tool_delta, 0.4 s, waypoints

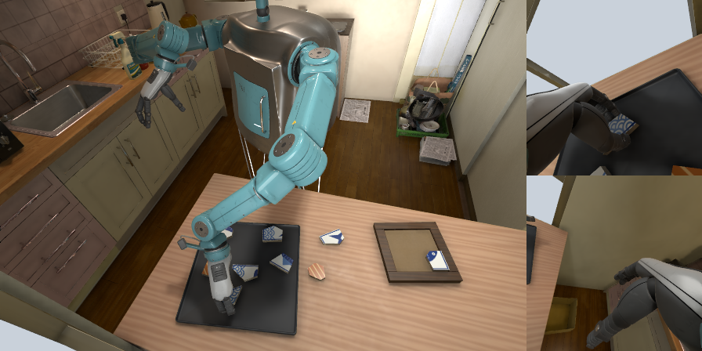R -347 439 714, 0 100 0, -80 0 -60, 96, tips 15 -12 123, 21 106 124, 4 106 125. L -173 742 274, 0 100 -2, -25 2 97, 35, tips 15 -21 124, 21 -71 125, 4 -72 125. Base. Camera 765, -7 71 70, 100 10 0

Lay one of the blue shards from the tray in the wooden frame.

L500500500500500500485t500495499i500502500m500499500 B500500500
